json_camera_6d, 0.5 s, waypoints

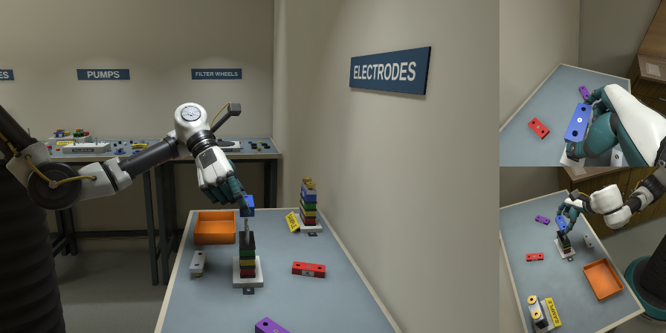R -10 77 734, 54 81 25, 6 26 -96, 45, tips 15 5 124, 15 87 125, 6 44 65, -10 40 58, -21 41 52. Base. Camera 432, 0 -97 -26
{"arm": {"position": [-0.010, 0.077, 0.734], "rotation": [0.842, -0.532, -0.089, 0.060, 0.256, -0.965], "gripper": 0.045, "thumb": [0.015, 0.005, 0.124], "index": [0.015, 0.087, 0.125], "middle": [0.006, 0.044, 0.065], "ring": [-0.010, 0.040, 0.058], "little": [-0.021, 0.041, 0.052]}, "base": [0.000, 0.000, 0.000]}

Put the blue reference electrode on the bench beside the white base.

{"arm": {"position": [0.015, 0.069, 0.778], "rotation": [0.836, -0.549, -0.009, 0.157, 0.255, -0.954], "gripper": 0.030, "thumb": [0.016, 0.021, 0.123], "index": [0.016, 0.072, 0.124], "middle": [0.006, 0.045, 0.063], "ring": [-0.010, 0.042, 0.056], "little": [-0.021, 0.041, 0.052]}, "base": [0.000, 0.001, 0.000]}
